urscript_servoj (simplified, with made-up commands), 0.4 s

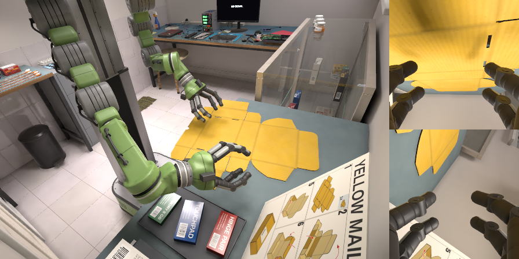R joints 22 47 -1 34 106 -88 -97, 753 -212 122, 58 79 -21, -25 41 88, 42, tips 19 -29 147, 18 29 146, -18 29 146, -18 -29 146. L joints -29 -42 66 82 1 -79 -38, 512 50 66, 70 -1 -72, 1 100 0, 81, tips 19 44 147, 18 -53 147, -18 -47 147, -18 46 147. Torso joints 735. Base. Camera 896 -583 544, -48 63 -61, 83 54 -10
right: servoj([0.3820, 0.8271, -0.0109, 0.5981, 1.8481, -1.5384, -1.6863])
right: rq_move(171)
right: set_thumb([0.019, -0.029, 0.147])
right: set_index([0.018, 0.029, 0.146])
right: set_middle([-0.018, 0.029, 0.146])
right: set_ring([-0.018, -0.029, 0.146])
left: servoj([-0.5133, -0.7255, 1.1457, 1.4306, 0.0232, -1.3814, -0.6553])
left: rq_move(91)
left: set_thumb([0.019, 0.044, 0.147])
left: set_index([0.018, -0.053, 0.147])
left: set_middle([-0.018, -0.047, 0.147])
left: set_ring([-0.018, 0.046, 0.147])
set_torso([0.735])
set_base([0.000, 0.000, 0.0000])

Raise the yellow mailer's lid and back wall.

right: servoj([0.3947, 0.8417, -0.0077, 0.5849, 1.8236, -1.5486, -1.6461])
right: rq_move(170)
right: set_index([0.018, 0.029, 0.147])
right: set_middle([-0.018, 0.029, 0.147])
right: set_ring([-0.018, -0.029, 0.147])
left: servoj([-0.6374, -0.8319, 1.1966, 1.4733, 0.0660, -1.5437, -0.4833])
left: rq_move(134)
left: set_thumb([0.019, 0.038, 0.147])
left: set_index([0.018, -0.035, 0.147])
left: set_middle([-0.018, -0.036, 0.147])
left: set_ring([-0.018, 0.035, 0.147])
set_base([0.000, 0.000, 0.0002])
